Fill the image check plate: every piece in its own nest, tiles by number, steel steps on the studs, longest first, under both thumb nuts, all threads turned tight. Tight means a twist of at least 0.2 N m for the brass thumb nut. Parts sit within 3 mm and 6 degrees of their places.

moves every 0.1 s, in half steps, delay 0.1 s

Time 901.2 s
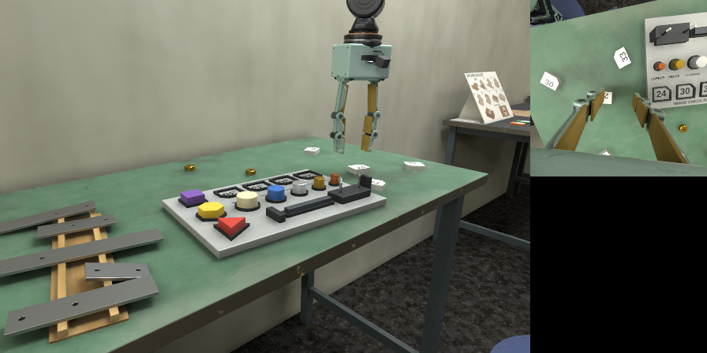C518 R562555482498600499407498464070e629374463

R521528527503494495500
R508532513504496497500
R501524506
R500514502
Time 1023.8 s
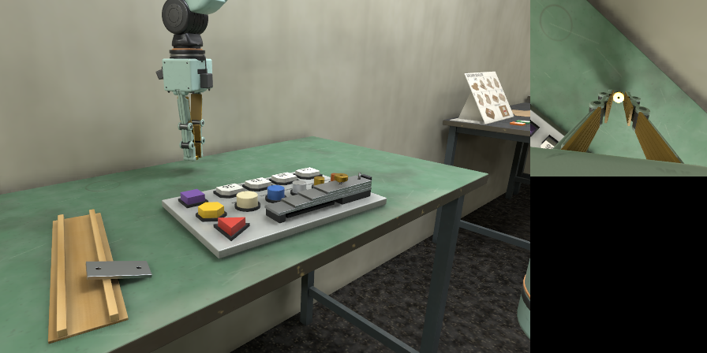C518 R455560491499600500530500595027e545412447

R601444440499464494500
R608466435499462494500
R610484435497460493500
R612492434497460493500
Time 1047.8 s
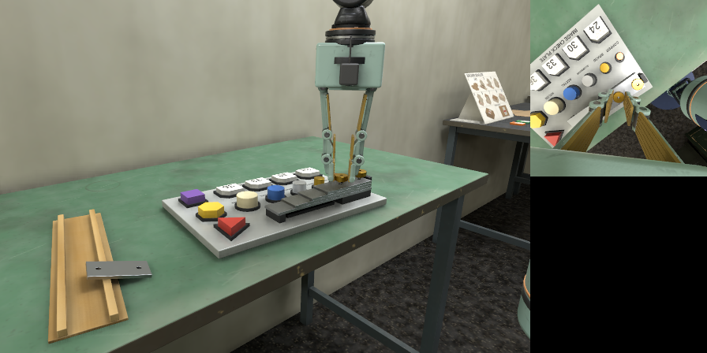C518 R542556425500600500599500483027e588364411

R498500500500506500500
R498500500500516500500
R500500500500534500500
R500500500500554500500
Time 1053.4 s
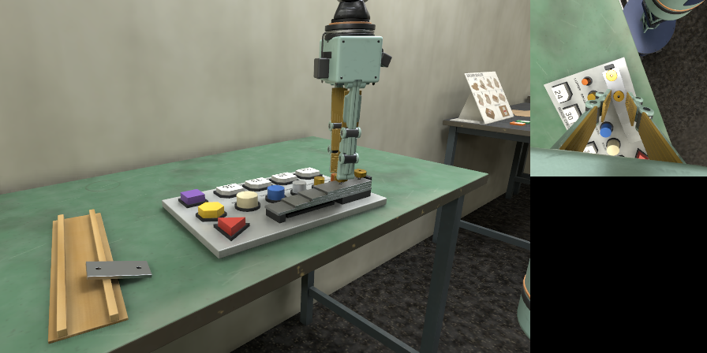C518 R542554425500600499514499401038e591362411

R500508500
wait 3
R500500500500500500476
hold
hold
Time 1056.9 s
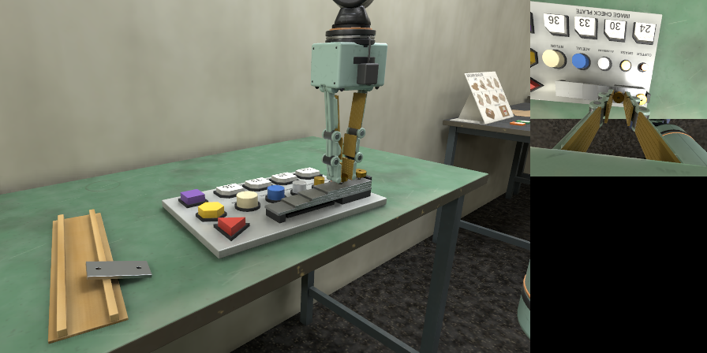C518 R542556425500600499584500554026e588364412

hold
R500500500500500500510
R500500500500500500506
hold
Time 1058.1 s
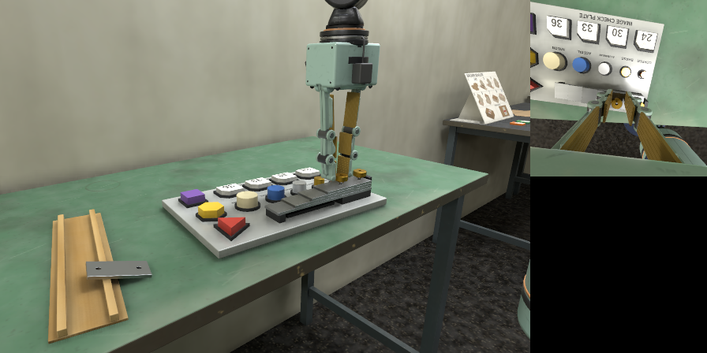C518 R540556429500600499583500556033e588364414

R527500469
R523500469
R509500474
R493500483500500498500
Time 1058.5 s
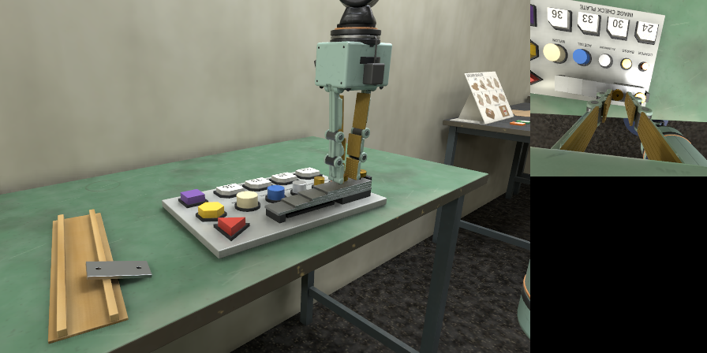C518 R544556424499600500583501556034e590363411

R480500504
R480502522
R475502531
R477500531
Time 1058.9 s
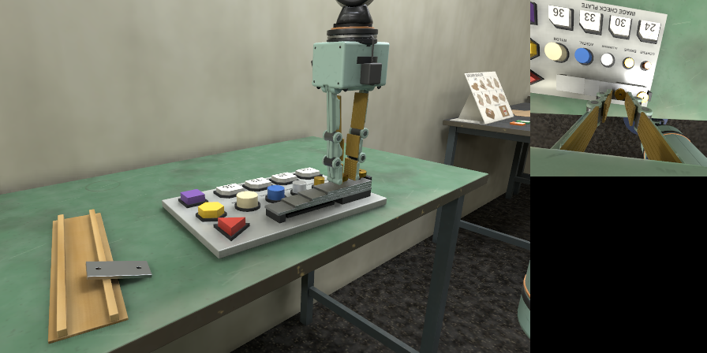C518 R542556424500600500583500556034e588364410

R492500524
R507500515
R520500496
R520500478
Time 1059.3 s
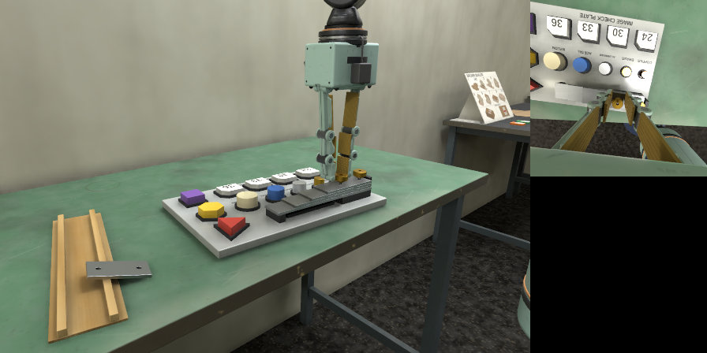C518 R540556429501600499583500556033e588365414

R525500469
R523500469
R510500476
R493500483
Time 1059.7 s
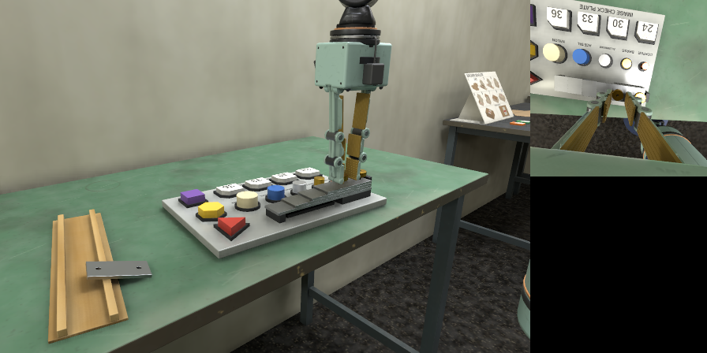C518 R544556424499600500583501556034e590363410

R480500504
R479500520
R475500531
R475500531
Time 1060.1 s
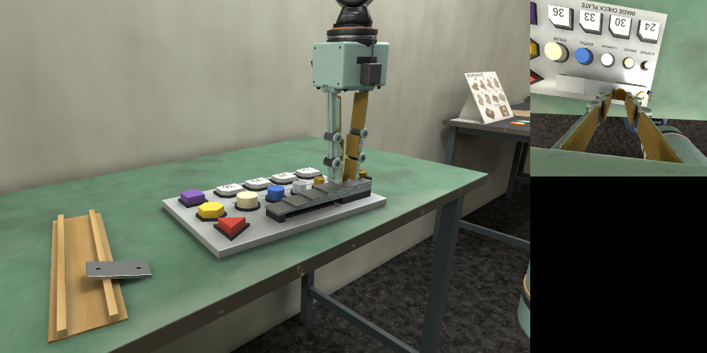C518 R542556424501600500583499556034e588364410

R490500524
R507500515
R520500496
R523498479
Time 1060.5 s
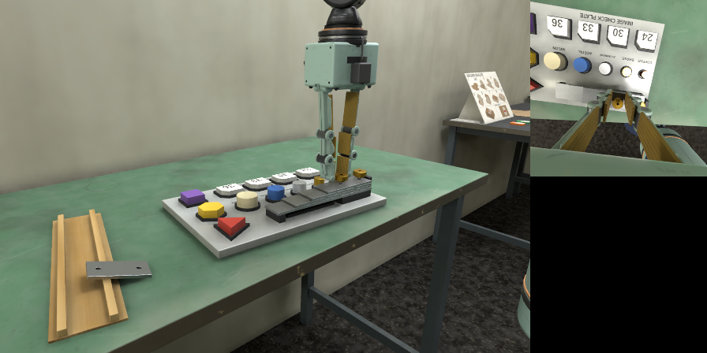C518 R540556429501600499583500556033e588364414

R525498469
R523498469
R509500474
R493500483
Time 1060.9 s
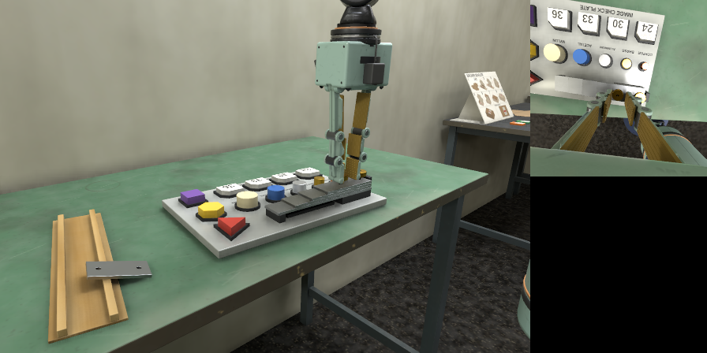C518 R544555424499600500583501556034e590363410

R481500506
R480500522
R475500531
R477500531
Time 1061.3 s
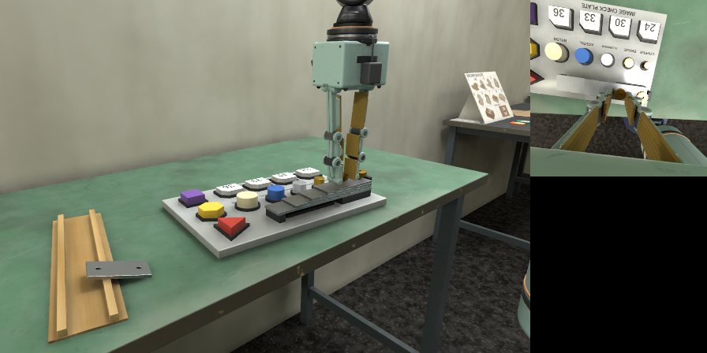C518 R542555424500600500583500556034e589363410

R490500524
R507500515
R520500496
R523500479
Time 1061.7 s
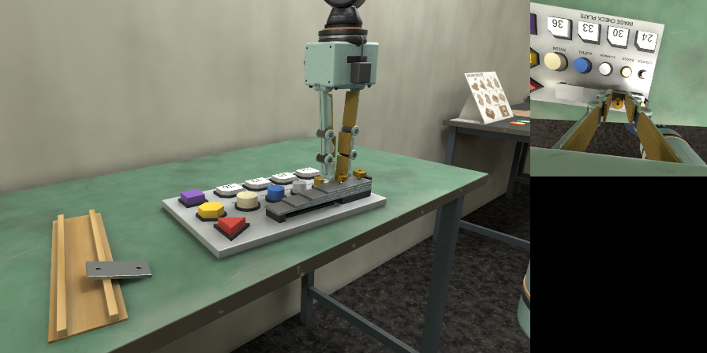C518 R540555429501600499583500556033e588364414

R525500469
R523500469
R509500474
R494500481
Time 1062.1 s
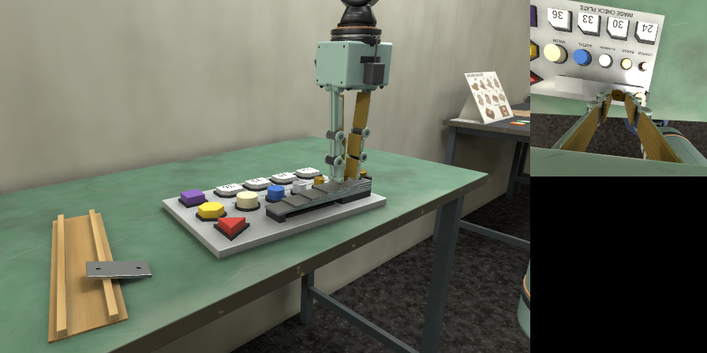C518 R544555424499600500583501556033e590363410

R490500492
R495500497
hold
hold
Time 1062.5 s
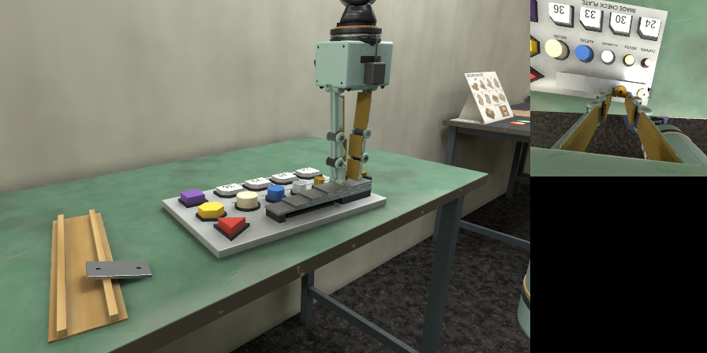C518 R543555422500600500583500556034e589363409

R488500512
R480500524
R473500531
R477500529
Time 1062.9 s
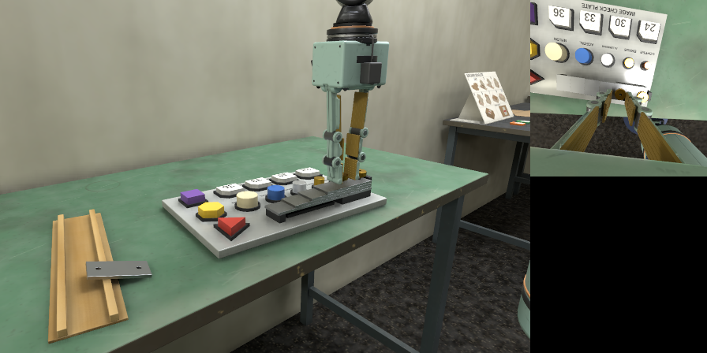C518 R542555424501600500583500556034e589363410

R490500524
R507500515
R520500496
R521498480
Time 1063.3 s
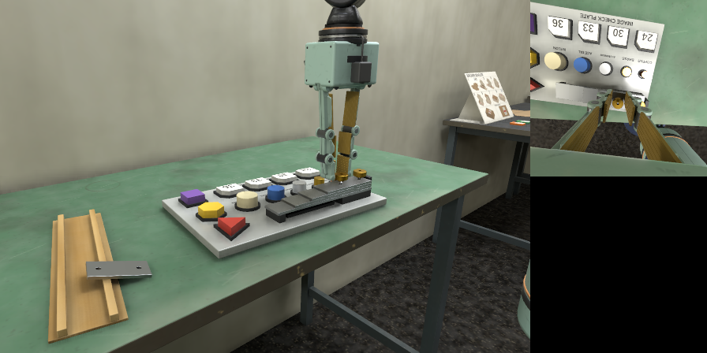C518 R540555429501600499583500556033e588364413

R525498469
R523500469
R510500476
R493500485
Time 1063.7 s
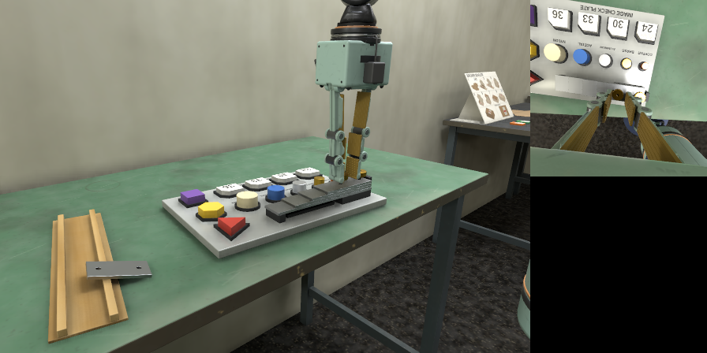C518 R544555424499600500583501556033e590362410

R480500504
R477500521
R475500531
R477500531
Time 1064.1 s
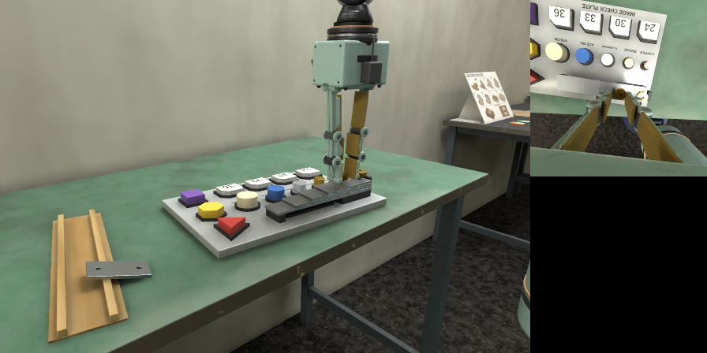C518 R542555424500600500583500556034e589363410

R492500524
R507500515
R520500496
R521500480
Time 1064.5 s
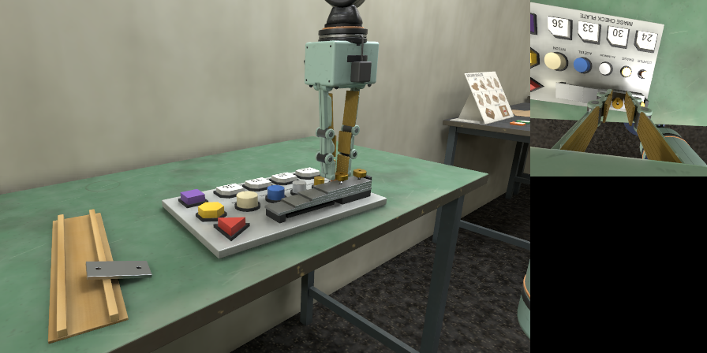C518 R540555429501600499583500556033e588364414

R525500469
R523500469
R509500474
R493500485
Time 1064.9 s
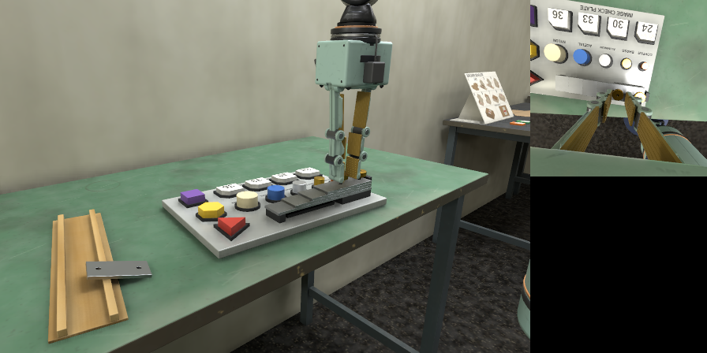C518 R544555424499600500583501556033e590362410

R480500504
R477500521
R475500529
R477500531
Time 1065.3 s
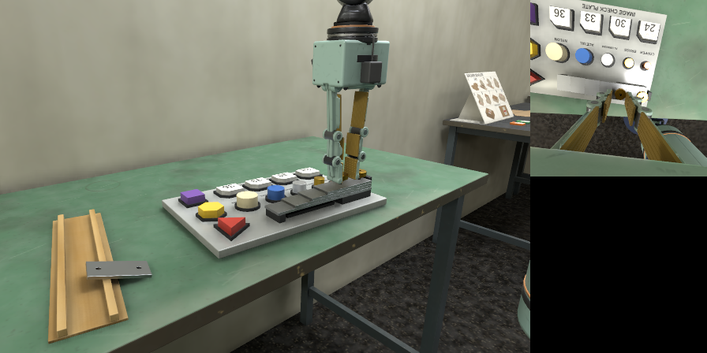C518 R542555424501600500583499556034e589363410

R491500526
R507500515
R520500496
R521500480
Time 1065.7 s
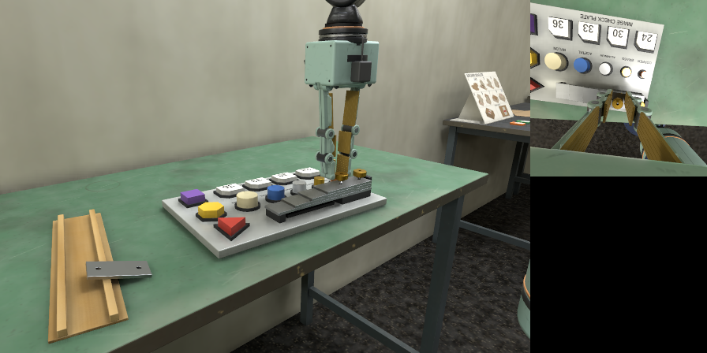C518 R540555429501600499583500556033e588364413

R525500469
R525500469
R509500474
R493500485
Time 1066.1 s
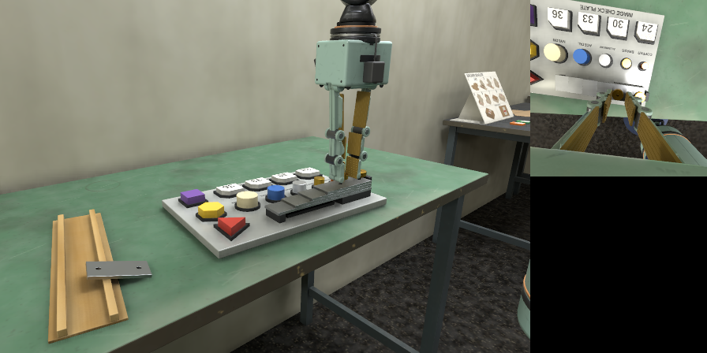C518 R544555424499600500583501556034e590362410

R480500504
R477500521
R475500531
R475500531
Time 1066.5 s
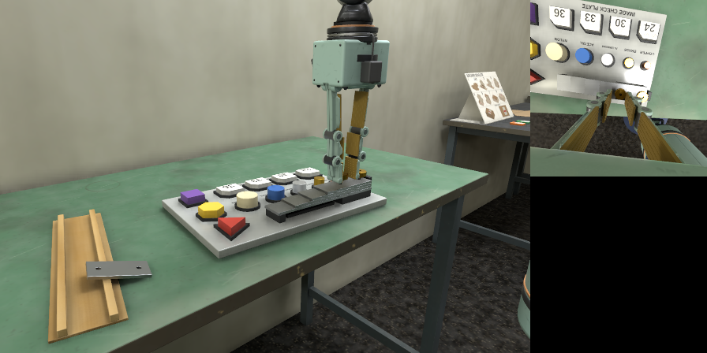C518 R542555424501600500583499556034e589363410

R488500521
R500500508
R513500492
R517500481
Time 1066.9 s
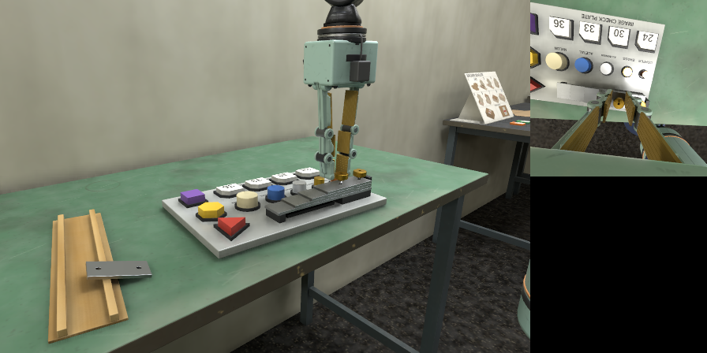C518 R539555428501600499583500556033e588364413

R513498483
hold
R500500500
hold
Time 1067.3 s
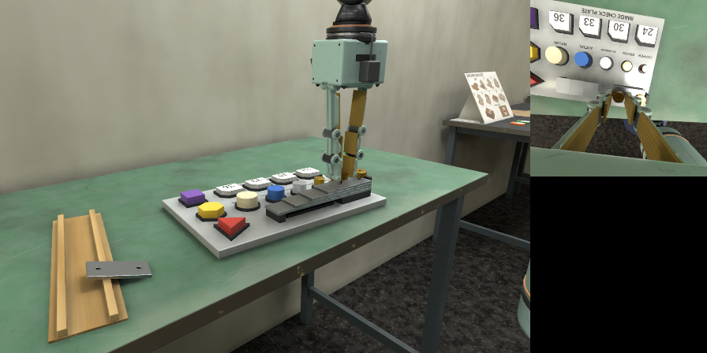C518 R542555425500600500583500556033e590363411

R500502500500500500482
hold
hold
hold
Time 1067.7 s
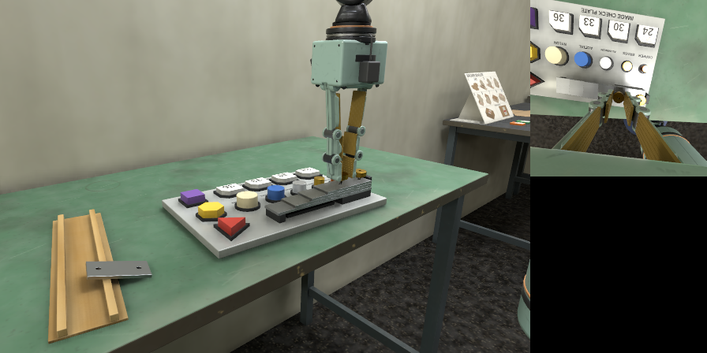C518 R542555425500600500583500556027e589363411

R500500500500498500500
R500500500500488500500
R500500500500474500500
R500500500500452500500
